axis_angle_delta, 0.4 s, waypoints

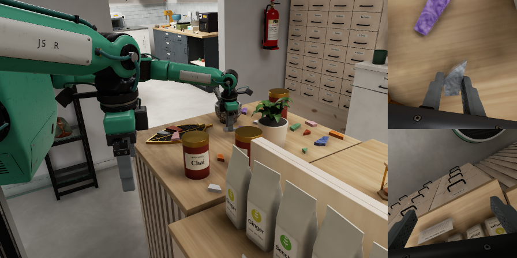R 393 -312 288, 0 0 -100, 0 100 0, 110. L 769 340 47, 1 0 -100, -4 -100 0, 27. Base. Camera 450 -820 581, 13 90 -41, 99 -16 -5

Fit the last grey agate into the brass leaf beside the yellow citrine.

right position: -0.1 0.1 0.0; rotation: -0.38 -0.92 -0.05 0.1
left position: -5.3 3.4 1.8; rotation: -0.01 0.00 -1.00 37.7; gripper: 0.0
base: 0.0 0.0 0.0
